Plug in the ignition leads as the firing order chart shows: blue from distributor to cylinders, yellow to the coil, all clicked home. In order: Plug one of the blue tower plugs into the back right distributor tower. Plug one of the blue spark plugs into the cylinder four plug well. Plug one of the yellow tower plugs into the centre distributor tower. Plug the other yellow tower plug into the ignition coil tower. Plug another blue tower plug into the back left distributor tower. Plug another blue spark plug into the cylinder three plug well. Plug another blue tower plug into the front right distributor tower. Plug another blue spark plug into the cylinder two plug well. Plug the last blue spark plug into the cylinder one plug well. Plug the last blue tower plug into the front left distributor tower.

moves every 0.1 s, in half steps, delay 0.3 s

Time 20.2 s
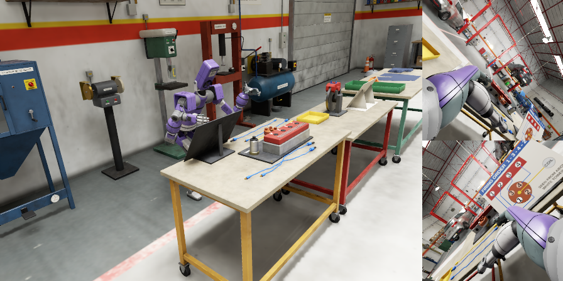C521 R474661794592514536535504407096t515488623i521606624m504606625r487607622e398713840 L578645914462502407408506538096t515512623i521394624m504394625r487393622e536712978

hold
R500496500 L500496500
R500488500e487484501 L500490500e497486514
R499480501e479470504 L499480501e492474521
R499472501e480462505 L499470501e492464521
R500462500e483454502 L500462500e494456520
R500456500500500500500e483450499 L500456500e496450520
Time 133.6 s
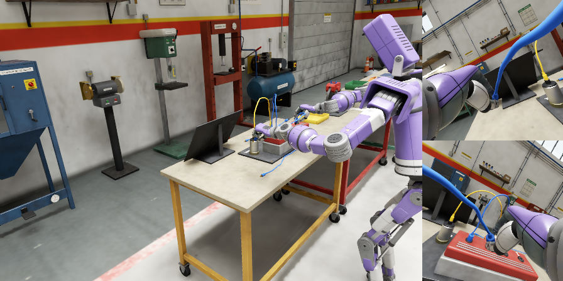C521 R619643691453582531449446566007t515530624i516560625m507545563r490538558e720612699 L549647633461576552562563453002t515467624i516443626m507456565r490462559e616623529

B514469513
B515467514
B516467515
R499500499 B517465516
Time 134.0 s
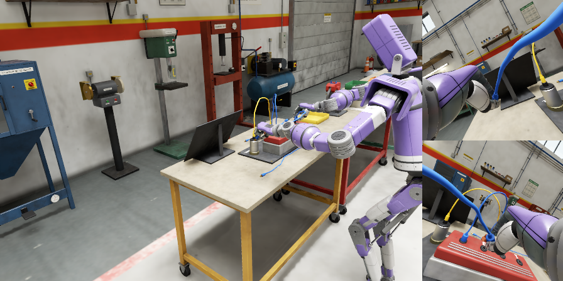C521 R621643700452582529446446564007t515530624i516560625m507545563r490537558e721612711 L553647638460576550564563455002t515467624i516443626m507456565r490462559e624623538

B518464516
B518463516
B517463516
B517462517
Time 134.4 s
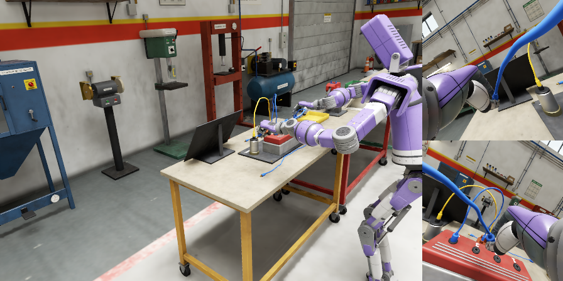C521 R621643710450582527443446562007t515530624i516560625m507545563r490537558e721612727 L557647646457576548566563459002t515467624i516443626m507456565r490462559e633623549

B517464516
B517466515
B516467514
B514469513
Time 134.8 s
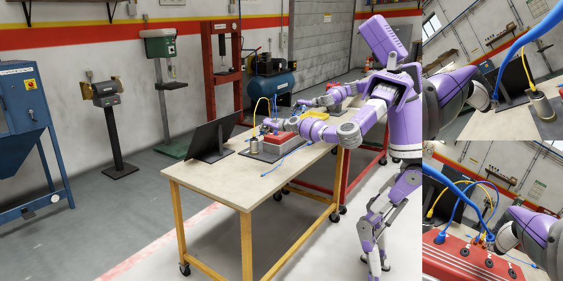C521 R623643721449582525440446559007t515530624i516560625m507545563r490538558e721612740 L561647654455576546567563461002t515467624i516443626m507456565r490462559e640623558

B513472512
B512474512
B511477510
B509481508
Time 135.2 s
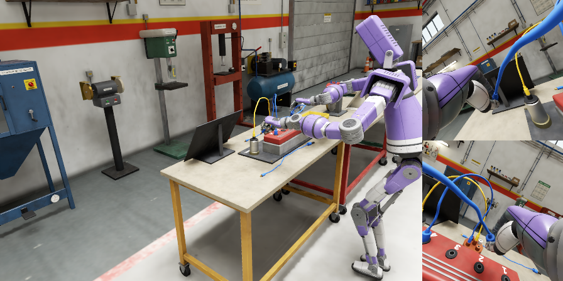C521 R623643733448582522438446556007t515530624i516560625m507545563r490537558e721612758 L565647663453576544569563465002t515467624i516443626m507456565r490462559e649623572

B507484507
B506488506
B504492504
hold
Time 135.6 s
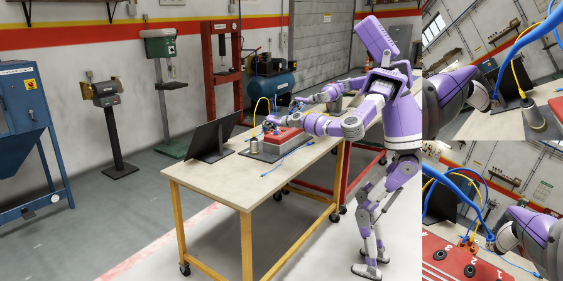C521 R623643739447583521436446554007t515530624i516560625m507545563r490537558e720612767 L566647667452576543570563467002t515467624i516443626m507456565r490462559e653623579

hold
hold
hold
hold
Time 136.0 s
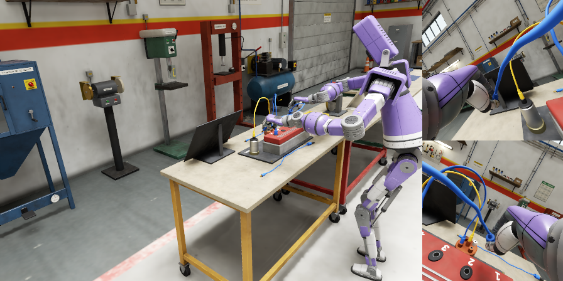C521 R622643740447583520436446554007t515530624i516560625m507545563r490538558e719612769 L567647668451576542570563467002t515467624i516443626m507456565r490462559e654623581

hold
hold
hold
hold
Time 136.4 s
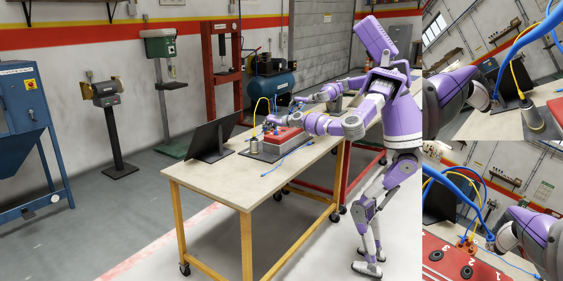C521 R622643740447582520436446554007t515530624i516560625m507545563r490537558e719612769 L567647668451576543570563467002t515467624i516443626m507456565r490462559e654623581

hold
R496500498494498499500 L508502504503498490500
R492500496488494497500 L518502507505498481500
R491500495484492495500 L526502510506498472500
R490502493480490493500 L530506512506496465500
R487502493478490494500 L531506514507494464500
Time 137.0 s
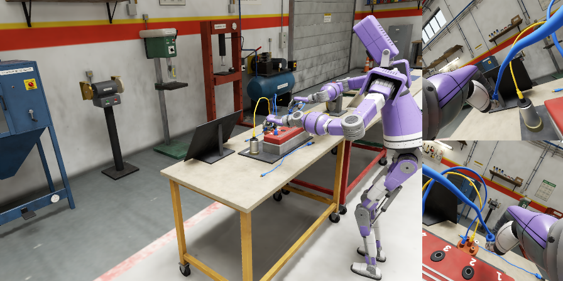C521 R622643739448584516434449555007t515530624i516560625m507545563r490537558e720612769 L569647669456579544575559469002t515467624i516443626m507456565r490462559e653621581

R487502493478490494500 L531506511507496464500
R487502493478490494500 L531506511509496463500
R488502494478490494500 L530506512509496463500
R487502493477490493500 L531506514507496464500
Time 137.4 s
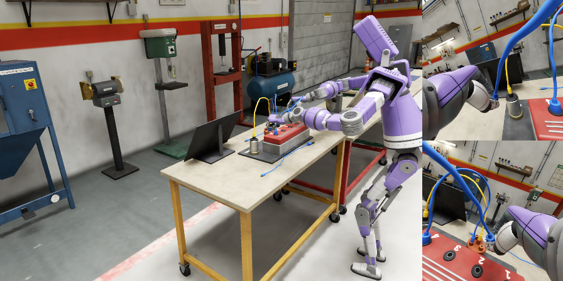C521 R619644737451587498428461557007t516530624i516560625m507545563r490537558e721611770 L576649672477585547589538475002t515467624i516443626m507456565r490462559e651616580

R487502493478490494500e500490503 L530506512509496465500
R485502491478490494500 L529506511507496467500
R485502491475488494500 L525506509505496471500
R482506486472486494500 L515504506504498482500
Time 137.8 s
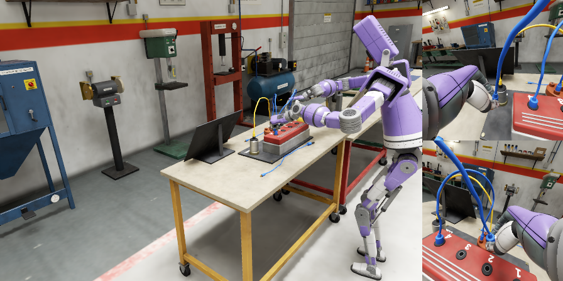C521 R616644735456588479422474557007t516530624i516560625m507545563r490537558e721610771 L584651675499585553597514480002t515467624i516443626m507456565r490462559e650615581

R478510484471486492500 L507502502
R473520475474488492500
R473526468478492494500
R477532464488496497500
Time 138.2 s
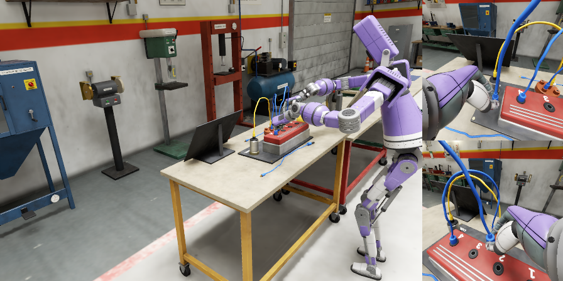C521 R612646731464583458415490553007t516530624i516560625m507545563r490537558e719609770 L588651676510583555598500482002t515467624i516443626m507456565r490462559e649615582

R481530469
R486526475
R492518483e489504489
R495510491
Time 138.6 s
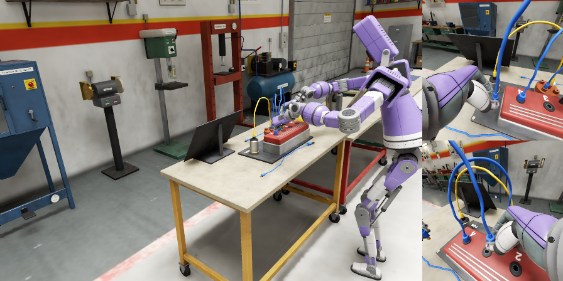C521 R607652723469579448413498550007t516531624i516560625m507545563r490537558e714613764 L588651676510583555598500482002t515467624i516443626m507456565r490462559e649615582

hold
hold
hold
hold
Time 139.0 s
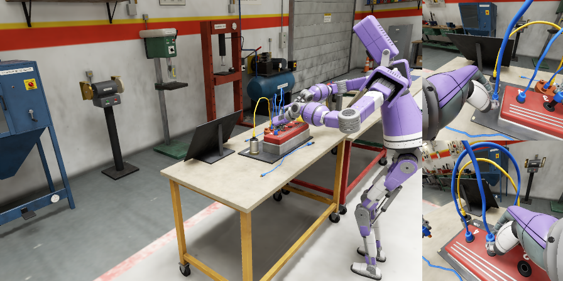C521 R606655721468579448413498550008t516530624i516561625m507545563r490537558e713614762 L588651676510583555598500482002t515467624i516443626m507456565r490462559e649615582

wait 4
R499504498
R497508500502500499500
R497510500
R499508498
R500508500
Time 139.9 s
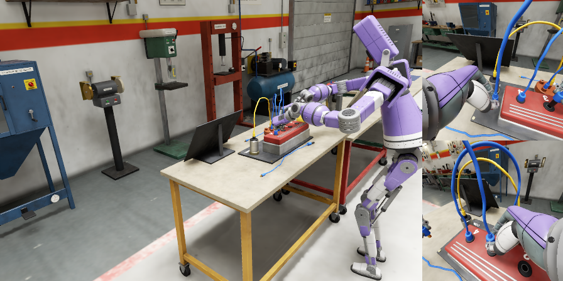C521 R606655721468580448413498550008t516530624i515561625m507545563r490537558e712614762 L588651676510583555598500482002t515467624i516443626m507456565r490462559e649615582

R501506502
R500508500
R500510500
R500510500
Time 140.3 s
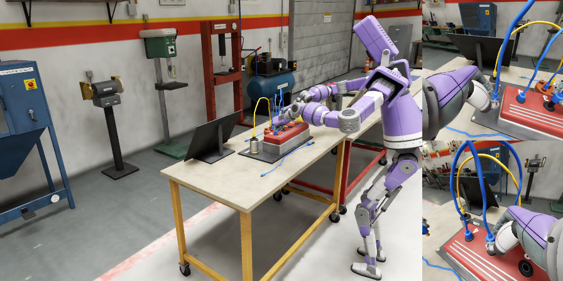C521 R605657721469580449413498550008t516530624i515561625m507545563r490537558e712615762 L588651676510583555598500482002t515467624i516443626m507456565r490462559e649615582

R500508500
R500504500
hold
hold
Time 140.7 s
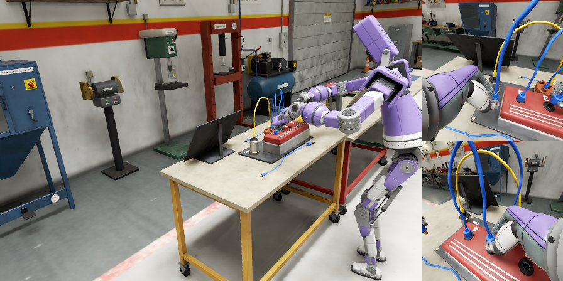C521 R605659721469580449413498550008t516530624i515561625m507545563r490537558e712616761 L588651676510583555598500482002t515467624i516443626m507456565r490462559e649615582

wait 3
R500506500
R500514500
R500516500502500499500
R500518500
R502522499
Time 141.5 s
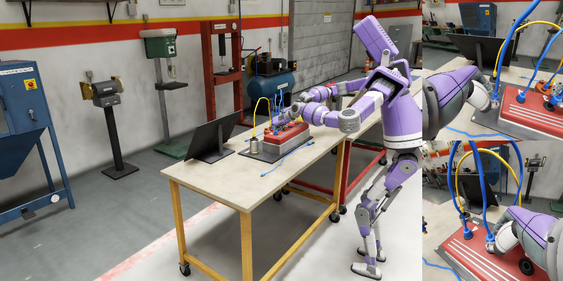C521 R605660721469580449413498550008t516530624i515561625m507545563r490537558e712616761 L588651676510583555598500482002t515467624i516443626m507456565r490462559e649615582

R502524499
R503522500
R503526500502500499500
R500530500
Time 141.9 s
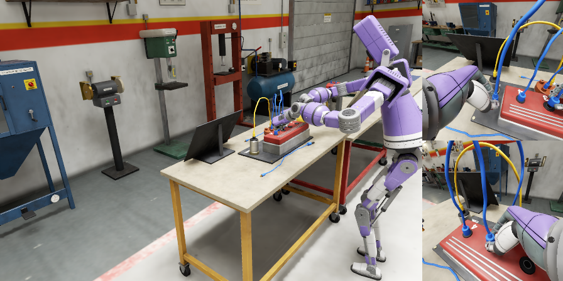C521 R605662721468580449413497550008t517530624i516561625m507545563r490537558e712618760 L588651676510583555598500482002t515467624i516443626m507456565r490462559e649615582

R502536499
R502534499
R502530499
R502524499
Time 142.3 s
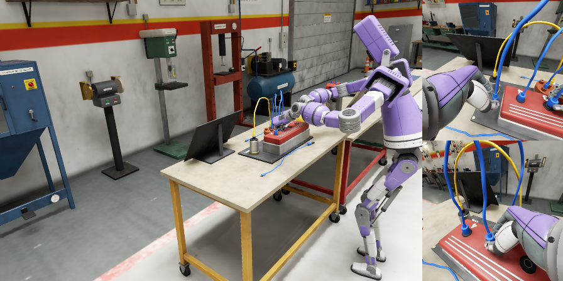C521 R605665721468580449413497550008t518530624i516560625m507545563r490537558e712620759 L588652676510583555598500482002t515467624i516443626m507456565r490462559e649615582

hold
R502516499
R502510499
R502502499
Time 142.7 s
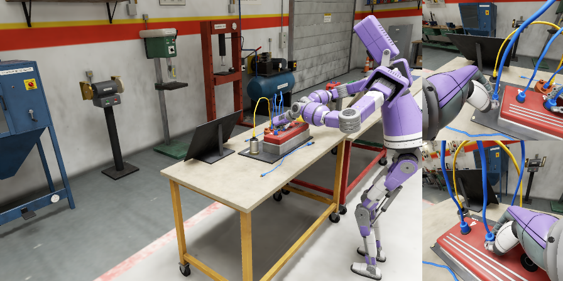C521 R605666721468580449413496550008t519530624i516560625m507545563r490537558e712620759 L588651676510583555598500482002t515467624i516443626m507456565r490462559e649615582

R502498499
R502498499e497490502
R502498499 L500498500
hold
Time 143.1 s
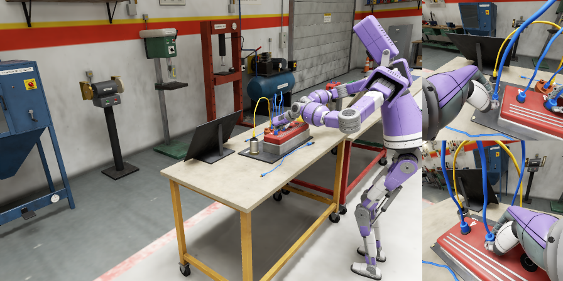C521 R605666721468580450413497550008t518530624i516561625m507545563r490537558e712620759 L588652676510583555598500482002t515467624i516443626m507456565r490462559e649615582

hold
hold
hold
hold
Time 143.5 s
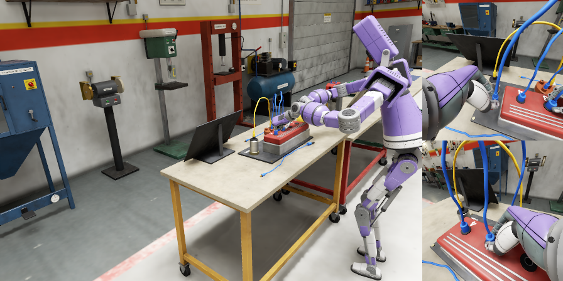C521 R605666721469581450413497550009t517529624i515562625m507545563r490537558e712619760 L588651676510583555598500482002t515467624i516443626m507456565r490462559e649615582

hold
Rt500510497i501490497
Rt501500500i500499500
Rt500499500i500501500
Rt500499500i500501500
R500500500t500498500i500501500
Rt500497500i500502500
Rt499494500i500508500m500500503r500501503
Ri500507500m500499504r500501504
Rt499497500m499500506r500501504
Rt499499500m499500506r500502504
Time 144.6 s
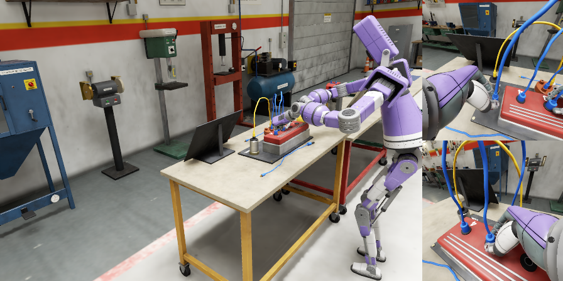C521 R605666721469580450413497550016t517525624i515567625m507545564r490538559e712619760 L588651676510583555598500482002t515467624i516443626m507456565r490462559e649615582

Rm500500506r500502504
Rm500500502
R500500500m500500502
Rm500500502
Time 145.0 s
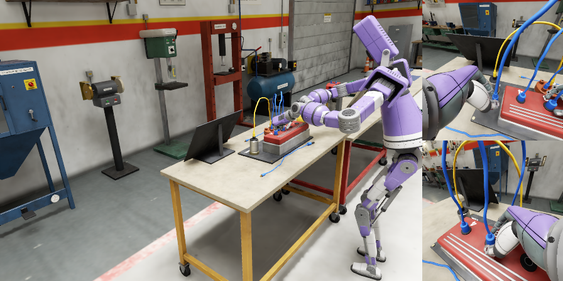C521 R605666721469580450413498550021t516522624i515571625m506544571r490540565e712619760 L588651676510583555598500482002t515467624i516443626m507456565r490462559e649615582

R504494505
R507484512
R512474521
R518464529
R519466538500496500500 L507496512500496500500
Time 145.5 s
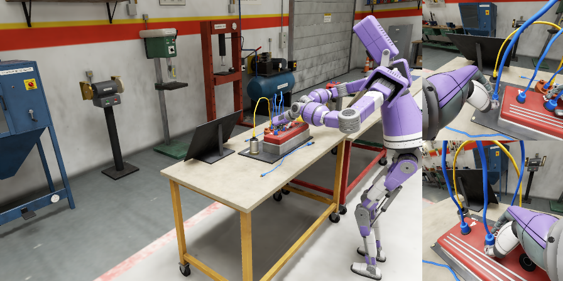C521 R606665722469581450413498550021t516522624i515571625m506544574r490540566e712619760 L588651676510583555598500482002t515467624i516443626m507456565r490462559e649615582

R515472552499490498500 L517488532500488500500
R512480549499490498500 L528476556500482500500
R506490528498494501500 L536468573500474500500
R502500509 L544464583500470500500
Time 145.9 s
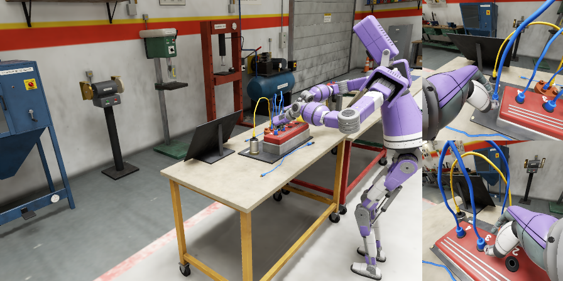C521 R610657731471580448412498547021t516522624i515571625m506544574r490540566e718613767 L590650679508583555599500485002t515467624i516443626m507456565r490462559e648617584

R500502503499498498500 L544464583500470500500e469540597
R502500516499496498500 L542468587500470500500e471534613
R508498539500490500500 L540474591500468500500e476530632
R514498560500486500500 L531488592499466498500e487524637
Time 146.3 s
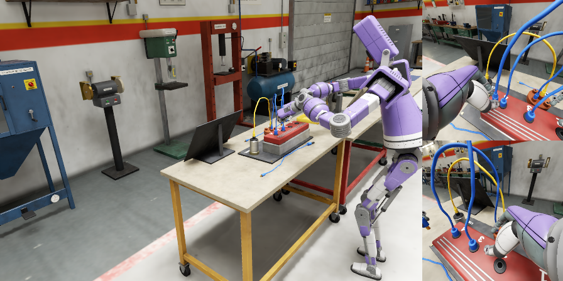C521 R611656734472580447410498544021t516522624i515571625m506544574r490540566e719612768 L598643696496583556600500506002t515467624i516443626m507456565r490462559e643626600

R520496575497486500500 L521506595499464498500e498518641
R525492582497486500500 L508524592498462501500e510512631
R526492579499486498500 L499538587498464501500
R524490577499488498500 L495544585498464501500
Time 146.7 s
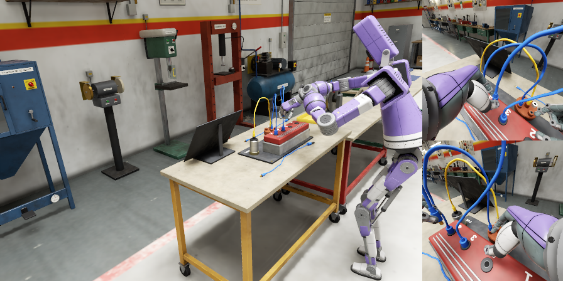C521 R613655744477580445407499537021t516522624i515571625m506544574r490540566e721611770 L604640713485583554596499529002t515467624i516443626m507456565r490462559e640631622

R524490577499488498500 L492548585498462501500
R522492564500490500500 L491550583500464500500
R515494539498494501500 L489552577500470500500
R506498518 L490552559500478500500
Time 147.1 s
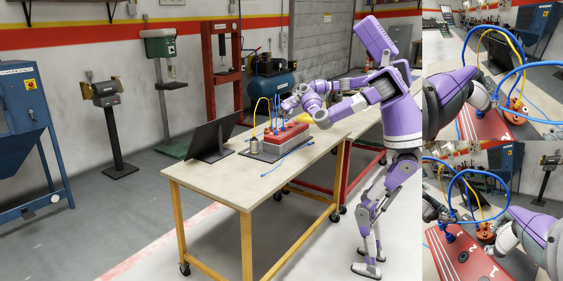C521 R620653764483579441404500527021t516522624i515571625m506544574r490540566e724612772 L602649735468583545582500558002t515467624i516443626m507456565r490462559e646632656

L488550534500490500500
L488546517500496500500e513494523
L491534507e502494509
L494520505e500494503
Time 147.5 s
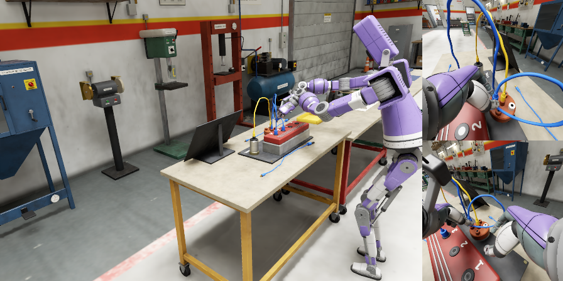C521 R622652769485578440403500525021t516522624i515571625m506544574r490540566e724612771 L600660747461584539571500571002t515467624i516443626m507456565r490462559e655629674

L497510502e497494500
Le496496498
hold
L498500501
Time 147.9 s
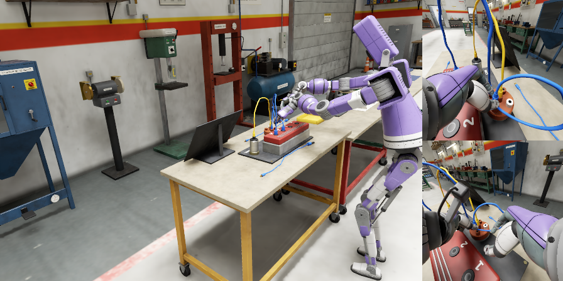C521 R622652769484578440403500525021t516522624i515571625m506544574r490540566e724612771 L599664749460583538570501571002t515467624i516443626m507456565r490462559e656627676

hold
hold
hold
hold
